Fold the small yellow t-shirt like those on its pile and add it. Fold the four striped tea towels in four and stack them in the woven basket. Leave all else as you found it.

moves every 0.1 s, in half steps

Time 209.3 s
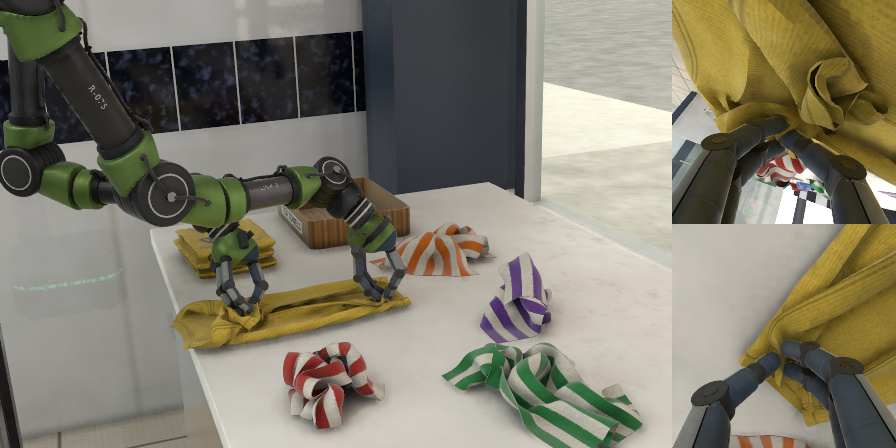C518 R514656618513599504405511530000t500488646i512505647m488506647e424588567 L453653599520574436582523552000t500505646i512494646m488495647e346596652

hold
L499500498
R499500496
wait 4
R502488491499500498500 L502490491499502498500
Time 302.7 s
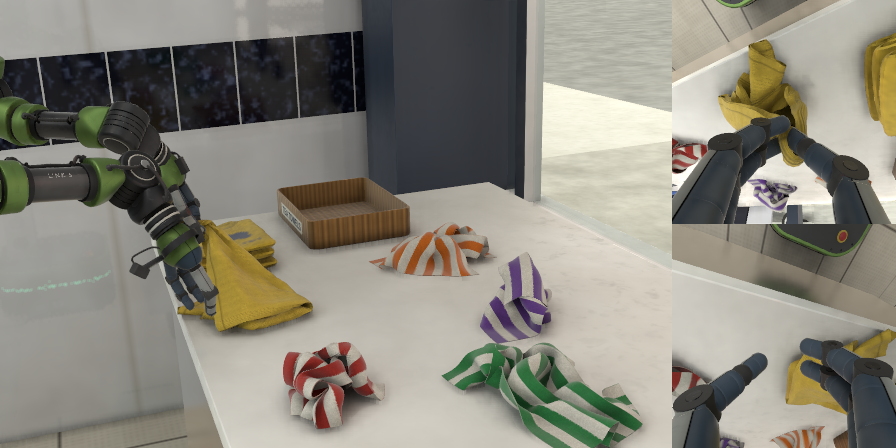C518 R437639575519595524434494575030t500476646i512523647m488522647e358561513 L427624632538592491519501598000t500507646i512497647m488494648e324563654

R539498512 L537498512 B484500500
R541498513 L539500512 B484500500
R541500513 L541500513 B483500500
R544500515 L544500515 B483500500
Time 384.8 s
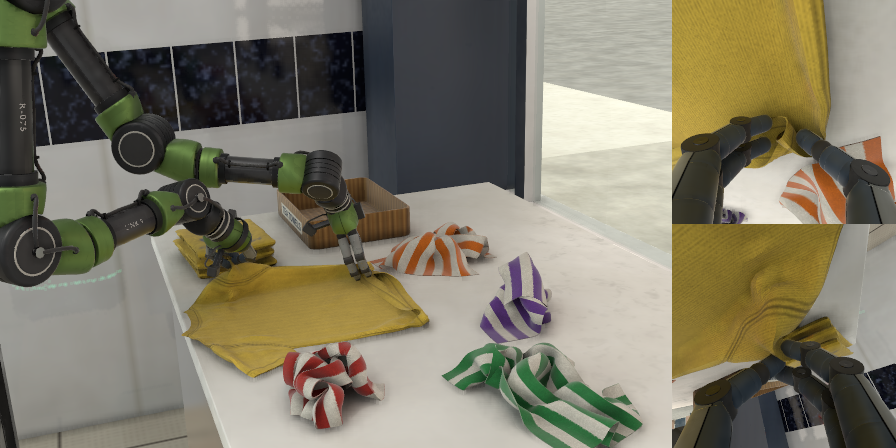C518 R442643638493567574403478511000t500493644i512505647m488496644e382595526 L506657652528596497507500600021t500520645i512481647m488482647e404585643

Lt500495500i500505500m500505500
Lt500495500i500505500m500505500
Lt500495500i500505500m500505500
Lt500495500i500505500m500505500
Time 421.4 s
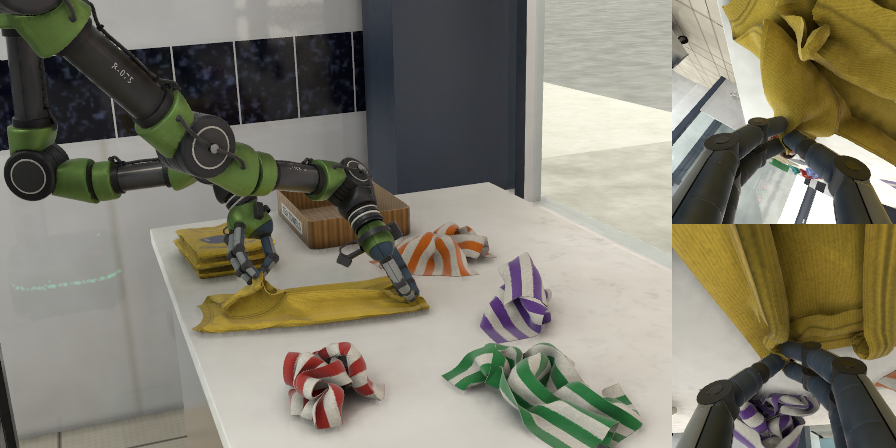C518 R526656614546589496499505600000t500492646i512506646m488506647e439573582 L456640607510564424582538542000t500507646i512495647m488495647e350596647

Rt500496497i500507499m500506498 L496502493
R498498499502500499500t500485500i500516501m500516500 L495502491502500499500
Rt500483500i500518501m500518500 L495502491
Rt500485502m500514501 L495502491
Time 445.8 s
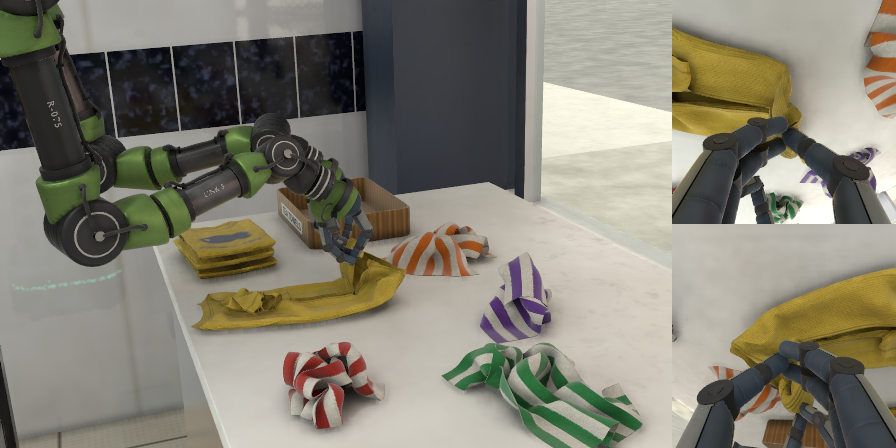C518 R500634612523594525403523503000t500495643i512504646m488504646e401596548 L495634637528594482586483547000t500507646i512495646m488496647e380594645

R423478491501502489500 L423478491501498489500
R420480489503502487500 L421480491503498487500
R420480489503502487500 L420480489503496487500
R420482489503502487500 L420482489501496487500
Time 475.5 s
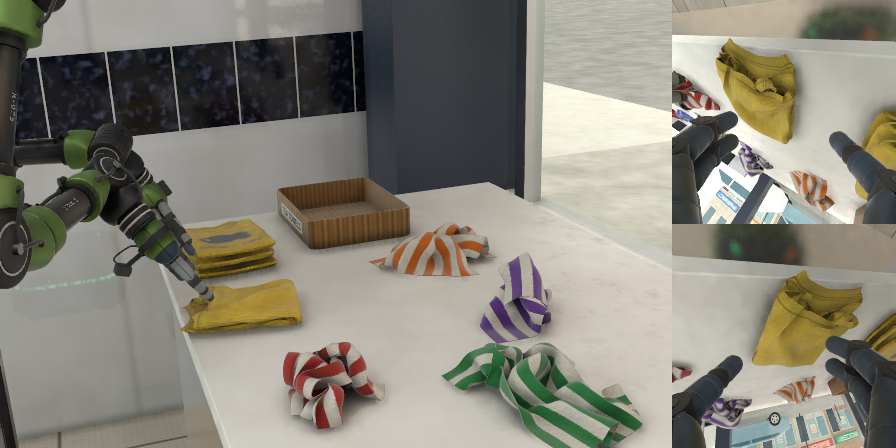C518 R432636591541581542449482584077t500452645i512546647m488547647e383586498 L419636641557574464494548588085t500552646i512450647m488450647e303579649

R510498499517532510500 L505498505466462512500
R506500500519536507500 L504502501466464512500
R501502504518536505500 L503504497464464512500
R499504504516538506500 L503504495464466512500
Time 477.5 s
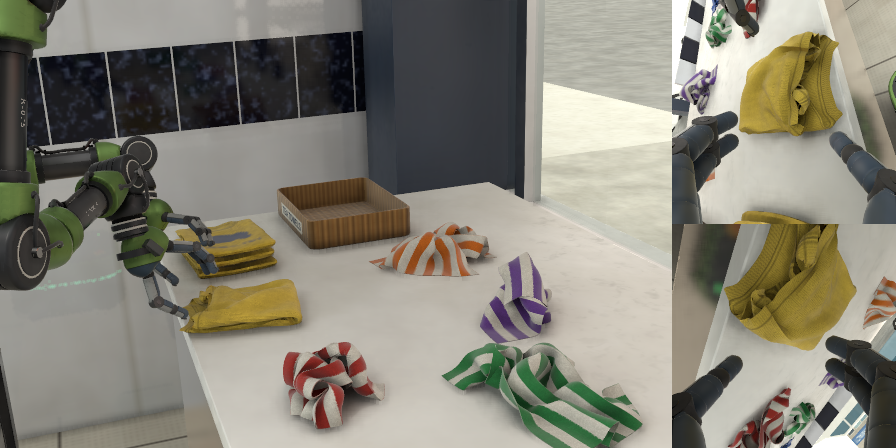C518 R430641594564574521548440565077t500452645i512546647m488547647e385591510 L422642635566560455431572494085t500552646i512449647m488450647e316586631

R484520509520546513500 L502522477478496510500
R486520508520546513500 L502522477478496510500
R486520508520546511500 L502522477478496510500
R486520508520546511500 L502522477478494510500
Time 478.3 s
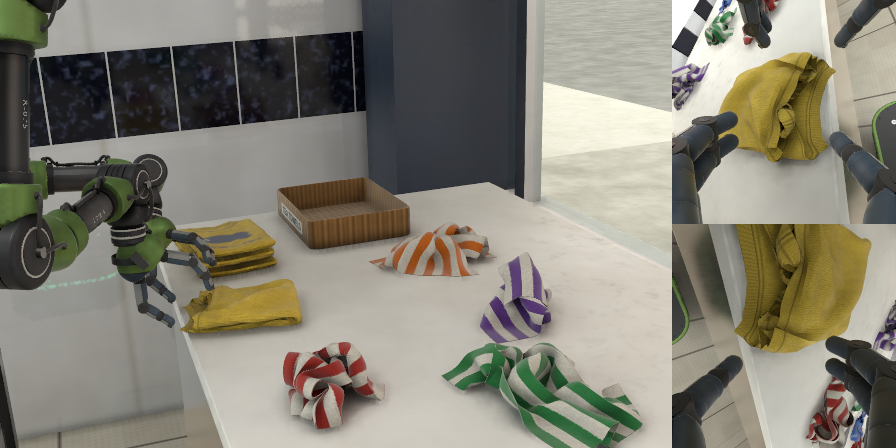C518 R426647597562578508575438525077t500452645i512546647m488547647e385592513 L422648628563556447425562476085t500552646i512449647m488450647e321588633

L499500498
R500500500
hold
R500502500 L500502500t500504500i500496500m500496500
R500514500502500499500 L503514495
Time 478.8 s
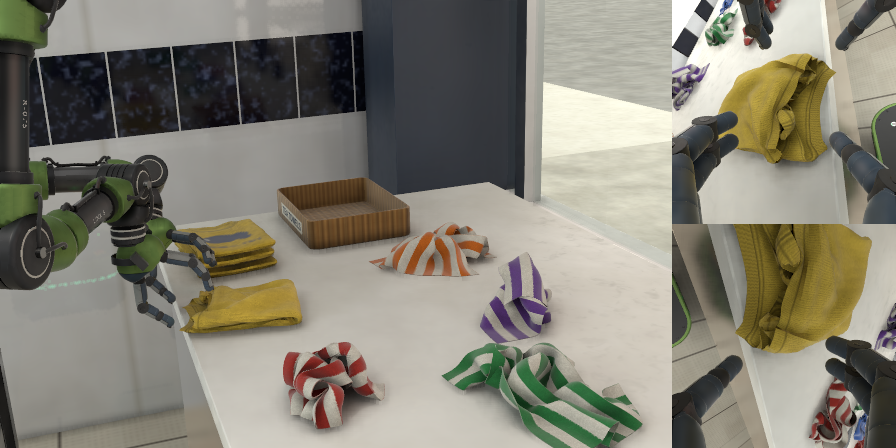C518 R426647597562578508575439524077t500452645i512546647m488547647e385592513 L422648628563556446425562476086t500552646i512449647m488449647e321588633

R501528498 L506526492
R503538497 L507536488
R503542497 L507540488
R501544498 L504542491
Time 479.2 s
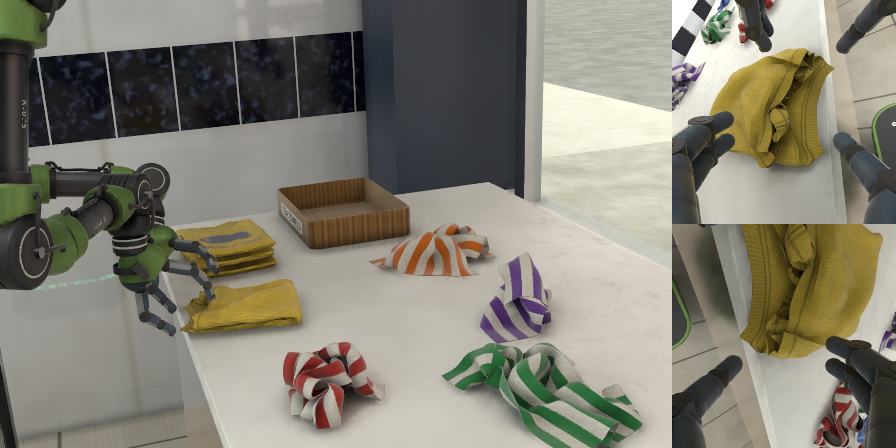C518 R427652596562578508575438523077t500452645i512546647m488547647e385592512 L423653626563556446425562476092t500556646i512446647m488446647e322589635

R500546500 L503544495
R500546500 L501544498
R500544500 L499544498
R500532500 L500532500
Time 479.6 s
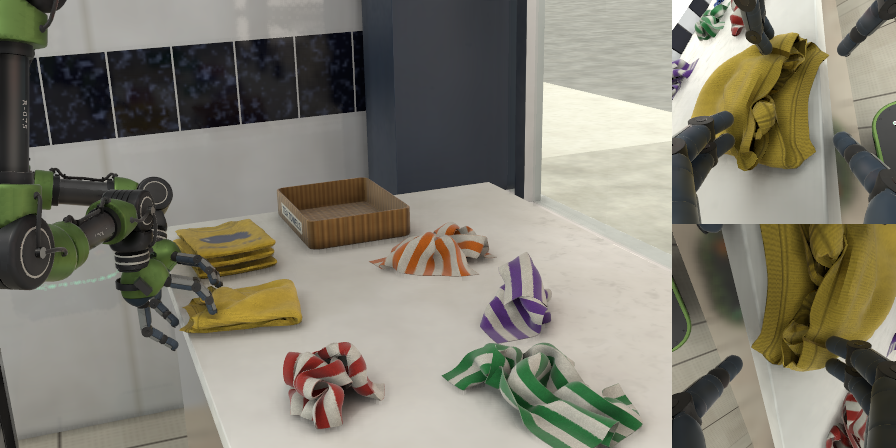C518 R427660596562578508575438523077t500452645i512546647m488547647e385592513 L424660626563555446425562476092t500556646i512446647m488446647e324590636

hold
hold
L498502501
hold
hold
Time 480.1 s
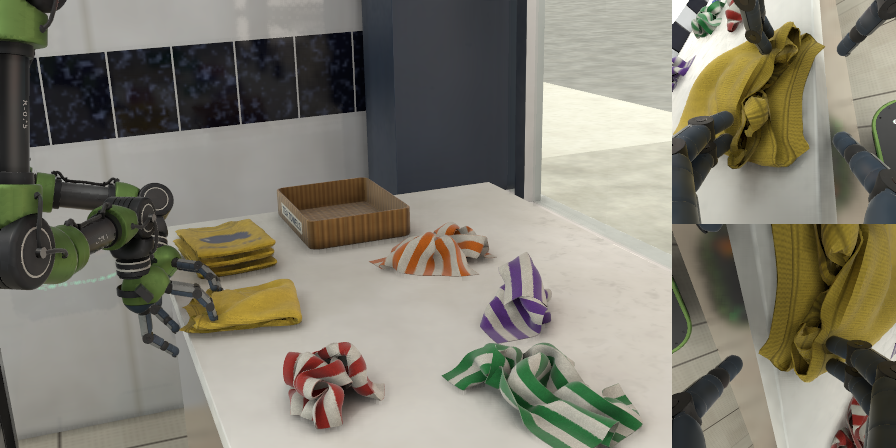C518 R427662596562578508575438523077t500452645i512547647m488547647e385592514 L423662626563556446425562476093t500556646i512446647m488446647e324590636

R499502498 L500502500
R500504500 L500504500
R500508500 L500508500
R500510500 L499510498
R500510500 L500510500500502500500
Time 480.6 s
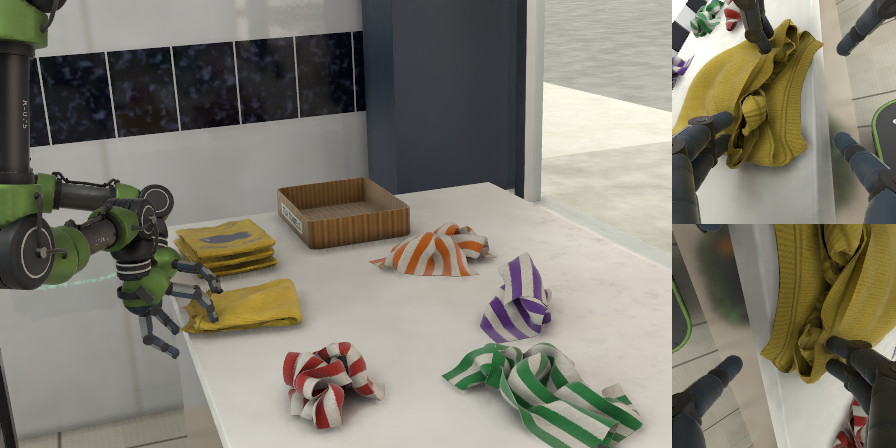C518 R427663596562578508575438523078t500452645i512547647m488547647e385592514 L423663626563556446425562476093t500556646i512446647m488446647e325590636

R499512498 L500510500
R499512498 L500510500
R499512498 L500512500
R498510501500498500500 L499512498
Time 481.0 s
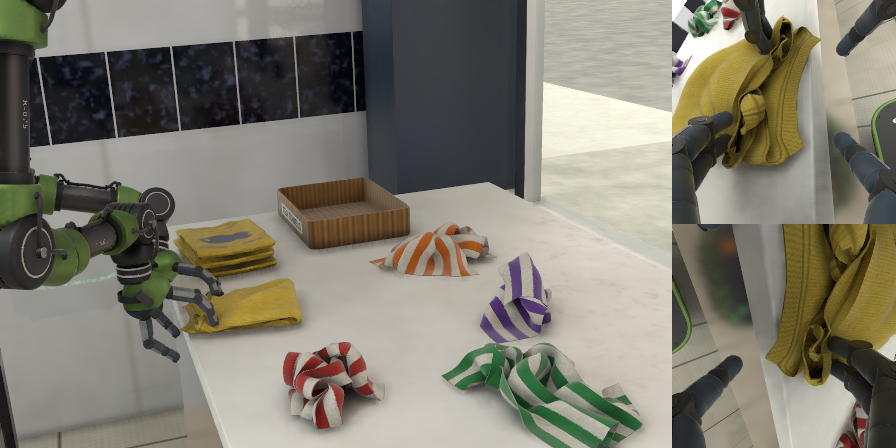C518 R427665596562578508575438523078t500452645i512548647m488547647e385592514 L424665626563555445425562476093t500556646i512446647m488444647e326590637

R498510501 L500512500
R500512500 L498512501m500502500
R500498500 L500498500m500503500
Ri500497500 Lm500505501
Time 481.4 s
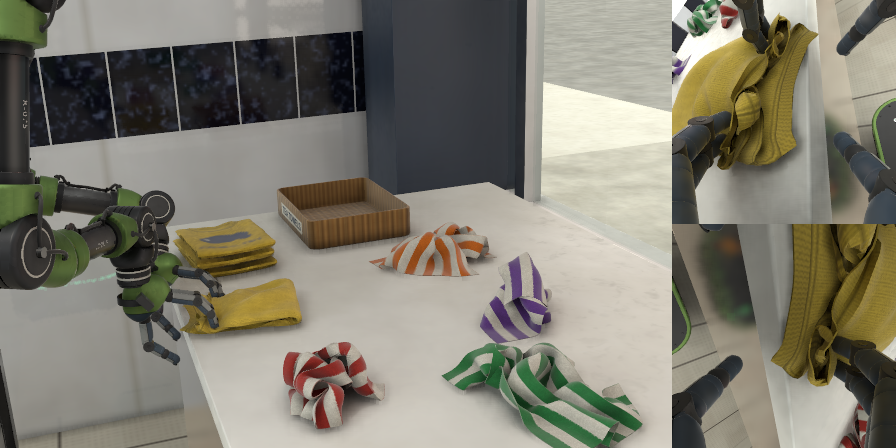C518 R427666596562578509575438524080t500452645i512550646m488548647e385592514 L424666626563555445425562477095t500556646i512446647m488442646e326590637

Ri500496500
Ri500496500m500499500 Lm500506501
Ri500496500
Ri500496501
Rt500508500i500491500m500493500 L498498499t500493500i500507500m500509500
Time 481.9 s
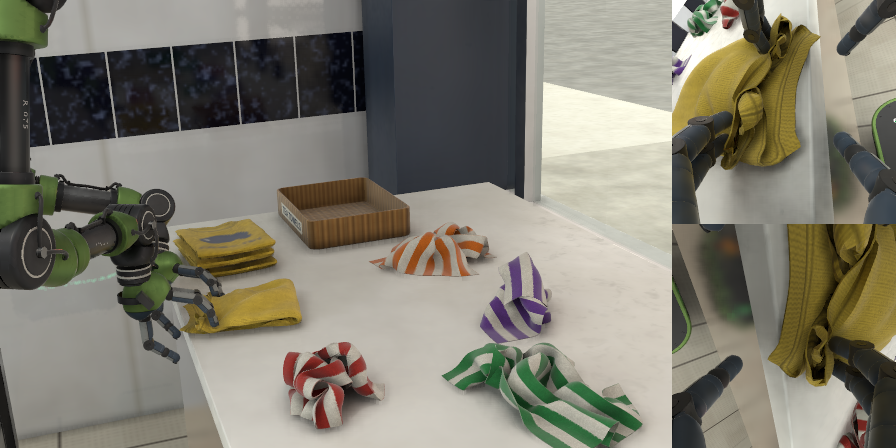C518 R427665596562578509575438524079t500452645i512548646m488547647e385592514 L424665626563555445425562477093t500556646i512446647m488444646e326590637

R502498499t500512500i500487500m500488500 L496498499t500489500i500512500m500513500
R504496501t500512500i500488500m500488500 L493496498t500489500i500512500m500513500
R506496500t500512500i500488500m500488500 L491496498t500494500i500512500m500507501
R506496500t500511500i500501500m500488500 L493496498t500503500i500512500m500500501
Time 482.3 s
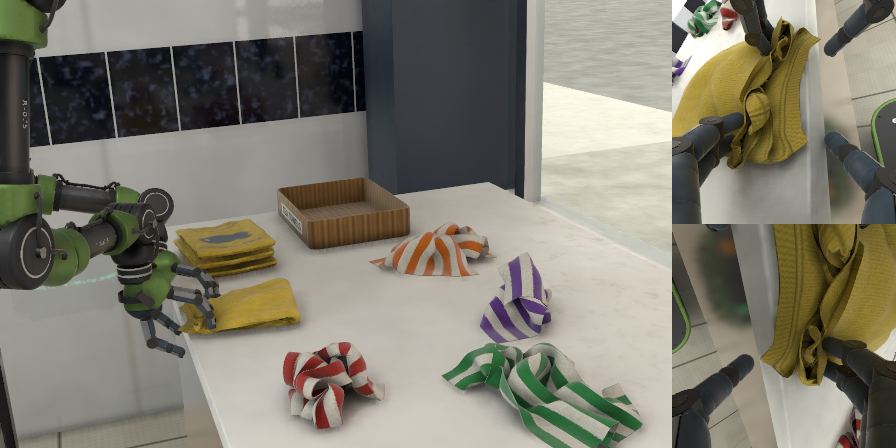C518 R427664596562578509575438524058t500465645i512541647m488537647e385592514 L423665625563555445425562477076t500546646i512457647m488450646e325590636

R506496500t500505500i500502500m500489500 L493496498i500512500
R506496500t500505500m500495500 L493494498i500512500
R504496501m500494499 L493494498t500496500i500500499m500503500
R502496501i500498500m500497499 L493494498t500487499i500503499m500509500
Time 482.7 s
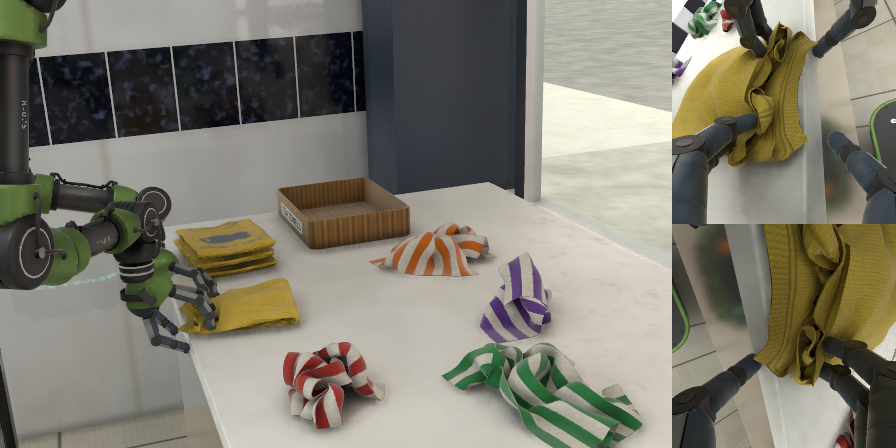C518 R428664596562578509575438524049t500471646i512543646m488532647e384592514 L422664625563556445425562477074t500550646i512468647m488448647e324590636

R500494500t500506499i500494500m500494499 L493494498t500494500i500505500m500506500
R498494501t500506498m500495499 L493494498t500490500i500505500m500512500
R496494499t500507498m500495499 L493494498t500488500i500504500m500512500
R495494497i500496500m500496500 L493496498i500503500m500512500
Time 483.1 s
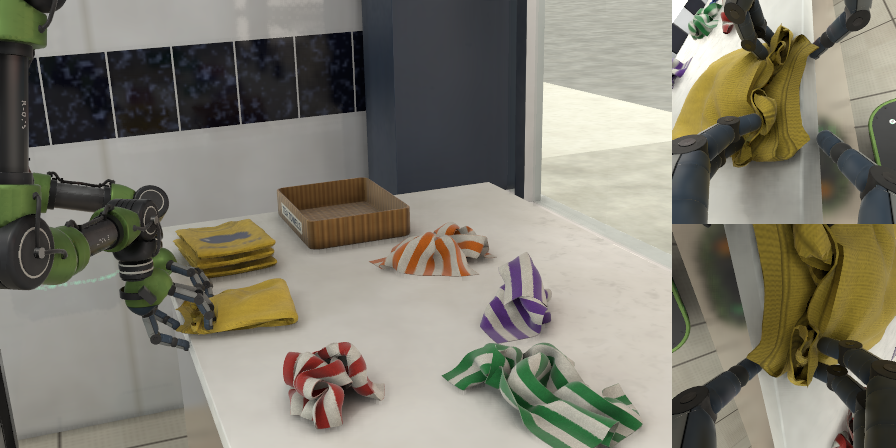C518 R428663596562578509575438524043t500473645i512538646m488528646e384592514 L421663625563556445425562477056t500537646i512471647m488457647e323589636

R495494497t500505499m500496500 L493496498t500493500i500503500m500512500
R495494497t500505500i500497500 L494496500t500501500m500512500
R496496499i500497500m500497500 L494494500m500512500
Rt500504500m500497500 L491494498t500493498i500504499m500504499
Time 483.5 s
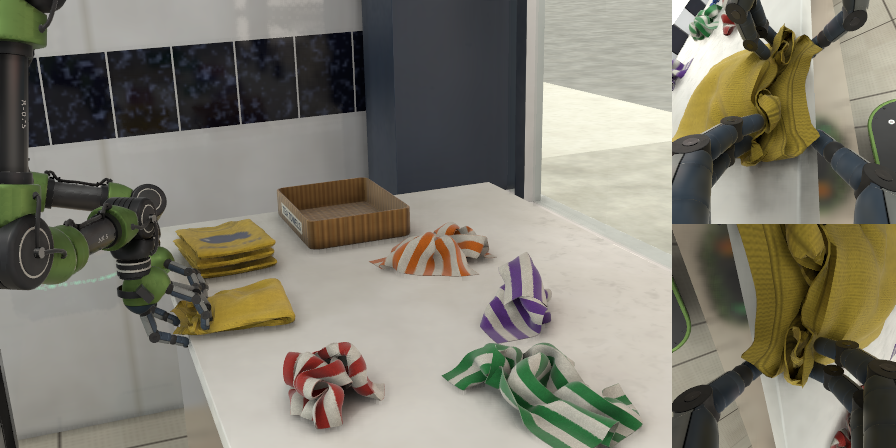C518 R427662596562578509575438524035t500477645i512535646m488525646e385592513 L420662625563555446425562476046t500533646i512474646m488466647e322589635

R498498501t500504499i500497499m500496499 L491496498t500491498i500505499m500503499
Rt500494501i500490500m500502500 L491496498t500498500i500499500m500504499
Rt500493501i500489500m500503500 L493496498t500499501i500498501m500505500
Rt500492501i500489500m500504500 L493496498t500501501m500505500
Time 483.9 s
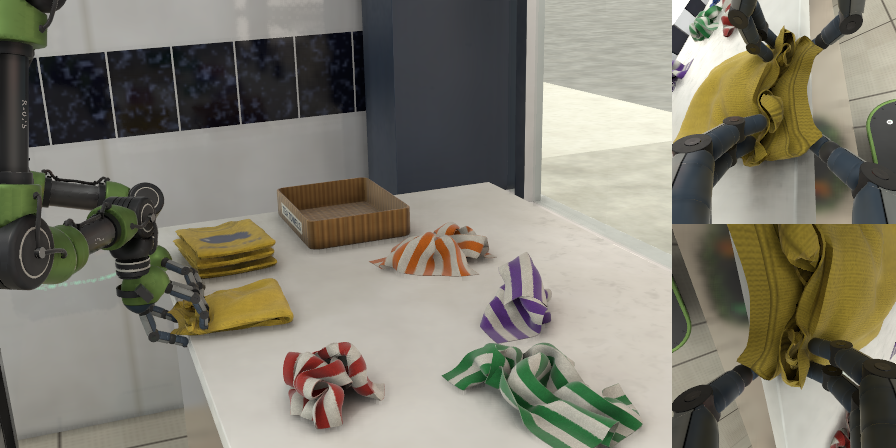C518 R427662596562578509575438524035t500475645i512529646m488524646e385592513 L419661625563556445425562477039t500528645i512475646m488468647e320588635

Rt500497500i500492500 L495496497m500505500
Rt500501500m500501500 Lt500499500i500502500m500502500
Rt500502500 Lt500495499i500505499m500504499
Lt500492498i500507498m500506498
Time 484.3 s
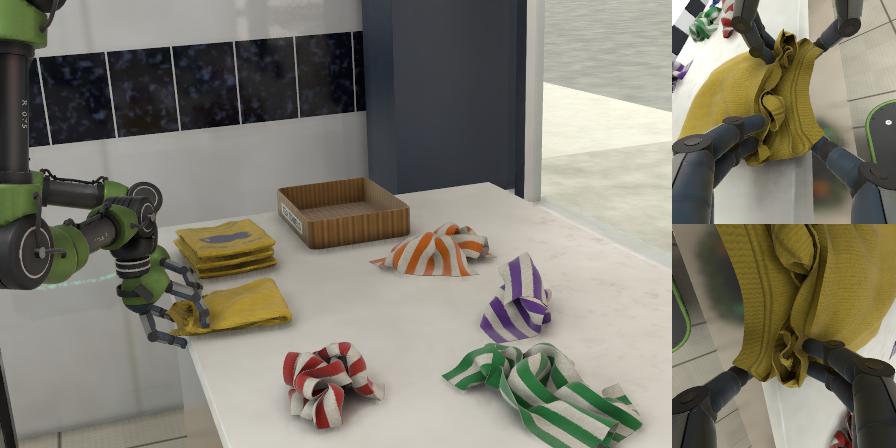C518 R427661596562578509575438524036t500473645i512525647m488527646e385592513 L418661624563556445425562477036t500526645i512476647m488470647e320588634

R499502498 Lt500494499i500505499m500505499
Ri500496499 Lt500498500
hold
hold
R495500497t500503500i500493499m500498500 L496498499t500501501i500499501m500502500
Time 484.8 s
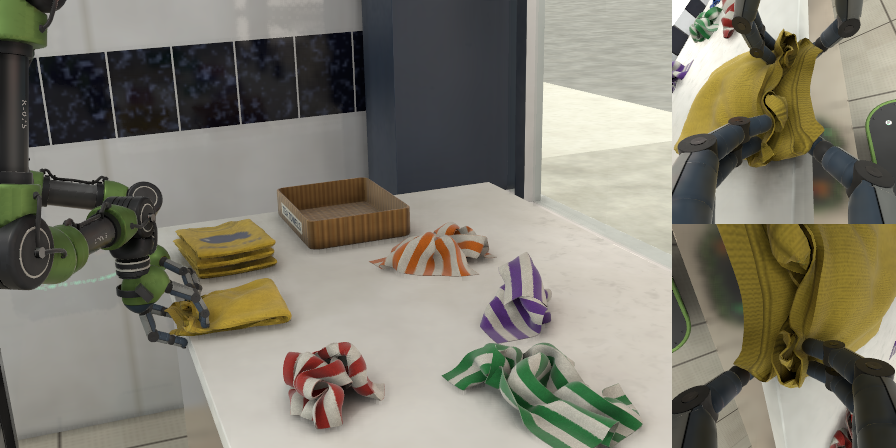C518 R427661596562578509575438524035t500473645i512525647m488527646e385592513 L418661624563556445425562477028t500522644i512481646m488473646e320588634

R491498496t500505500m500496500 L491496498t500495499i500504499m500506499
R489496497t500505500i500494500 L489494497t500487495i500510497m500513497
R489496497t500505500i500499500m500496501 L491494496t500478491i500517494m500519495
R491496498t500505500m500496501 L491494496t500481491i500516494m500518494
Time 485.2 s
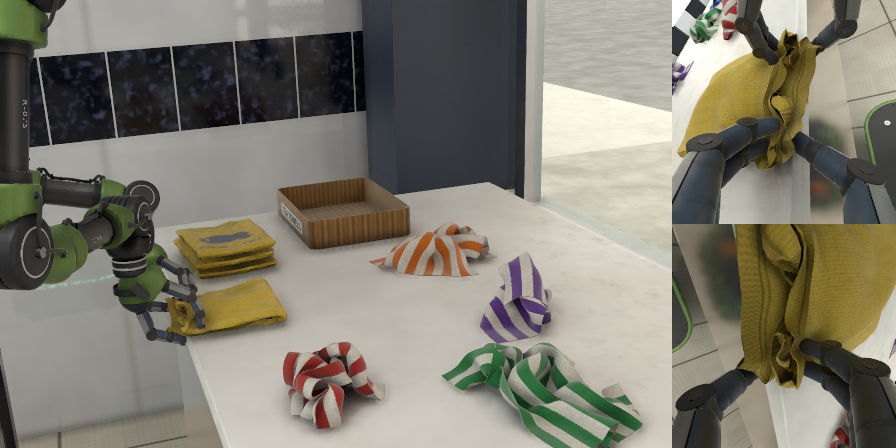C518 R425661596562578509575438524027t500479645i512523647m488523647e385592512 L416660624563556445425562477006t500509640i512490643m488482644e319587634

R491496498t500505500i500501499m500496500 L491496498t500487495m500515496
R494496500t500505500m500494500 L493496498t500492497i500509498m500511497
R494494500t500505500m500494500 L493496498t500491497i500510497m500511497
R494494500t500505500m500495500 L493496498t500489496i500512496m500512496
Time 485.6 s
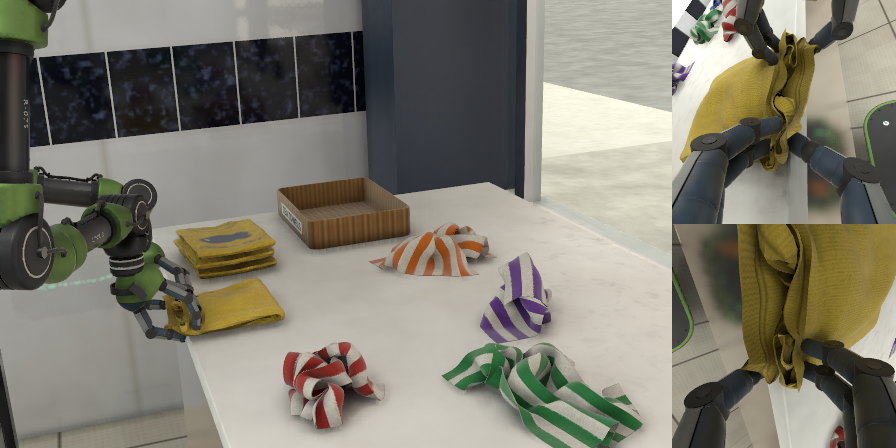C518 R424660596562578509575438524019t500485646i512524646m488517647e386592512 L416659624563556445425562476002t500507640i512491644m488485644e317586634

R492494500t500505500m500494500 L493496498t500488494i500513495m500513495
R491494498t500505500m500494499 L493496498t500487494m500513495
R493494498t500505500m500494499 L493496498t500489495i500512496m500512496
R496496499t500505500m500494499 Lt500495499i500508498m500507498
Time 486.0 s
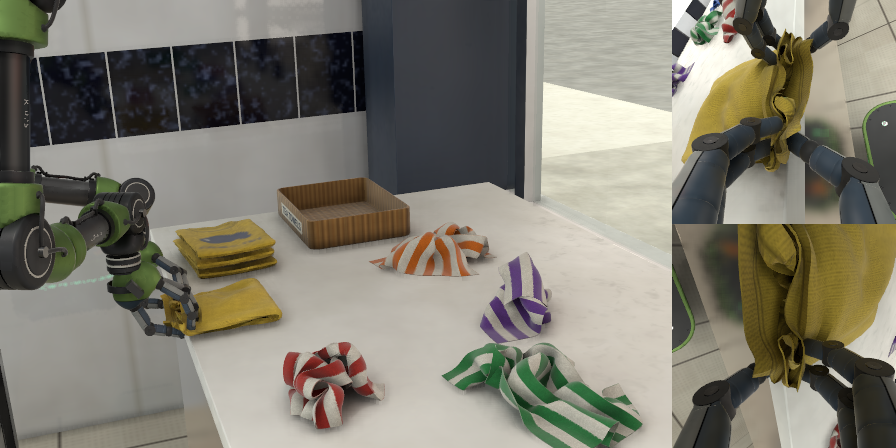C518 R423659595562578509575438524011t500490646i512524646m488512647e386592511 L415658623563556445425562477002t500507641i512490645m488486645e316586633

R496498499t500506500m500494500 Lt500499500i500505499m500503499
Rt500506499 Lt500497500m500504499
Rt500507499m500493499 Li500505498
Rt500505499m500496498
Rt500511494i500493498m500489495 Li500506498m500505499
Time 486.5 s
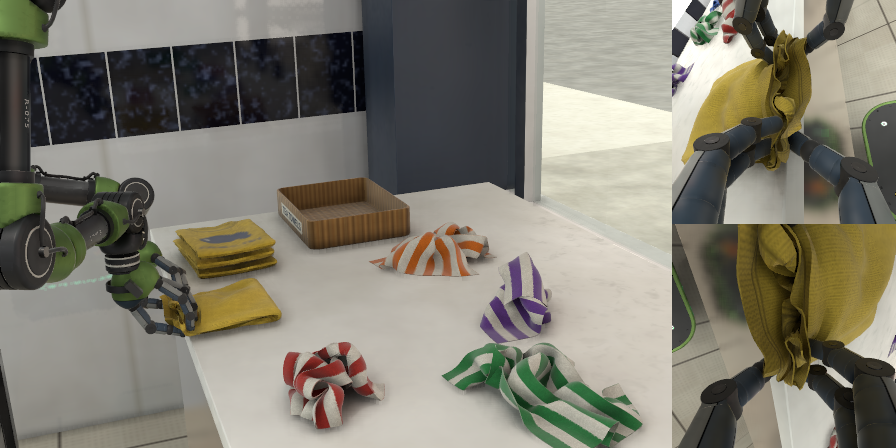C518 R423659595562578509575438524008t500493647i512524646m488512648e386592511 L414658623563556445425562476003t500508643i512490645m488486645e316586633

Rt500520489i500485496m500481492 Lt500496498m500506498
Rt500525484i500480493m500476488
Ri500483494m500476489 Lt500495498
R500500500
Rt500523486
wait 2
R507484502 L504486501
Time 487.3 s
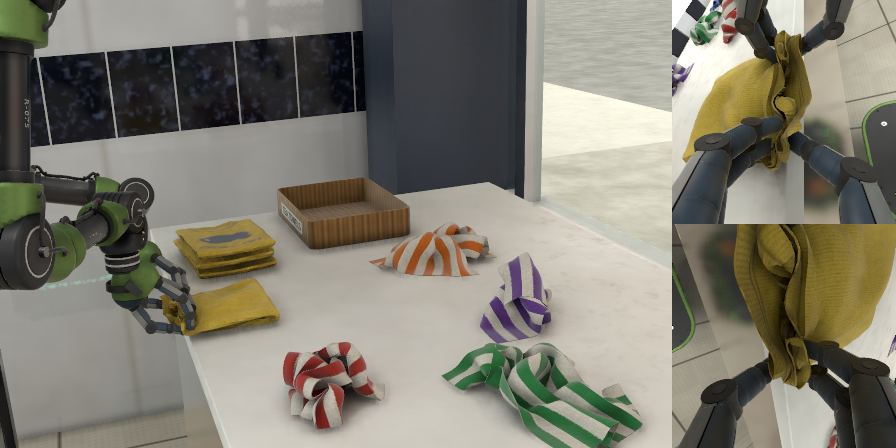C518 R423659595562578509575438524003t500496645i512519645m488512648e386591511 L414658623563556445425562476003t500508642i512491646m488486645e316586633

R514470504 L511474503
R521458507 L518462505501498502500
R525452507500502500500 L525456507
R527452509501502498500 L527454509i500507498
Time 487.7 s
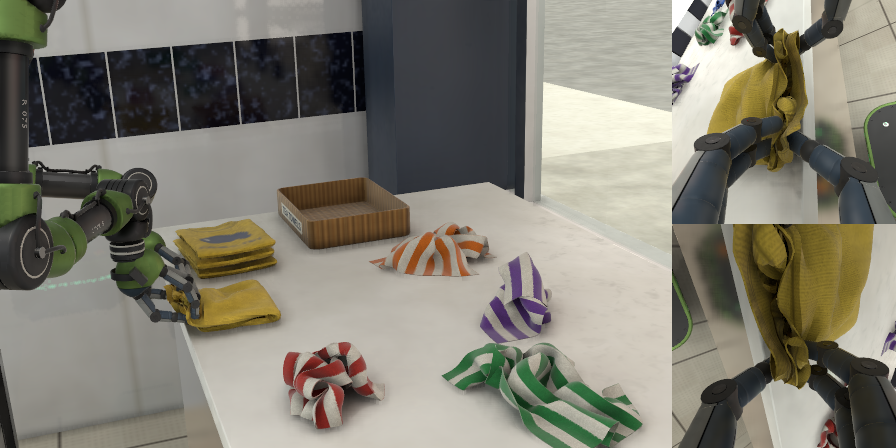C518 R426653596562578509575438524002t500496645i512518645m488512648e385592512 L417653624563556446425561476002t500508642i512490646m488487645e316586634

R530452510501502496500 L530454510499500498500
R530454510502500493500 L530454510
R530454510502500493500 L530454510i500507497
R530454510502500493500 L529454508501500498500
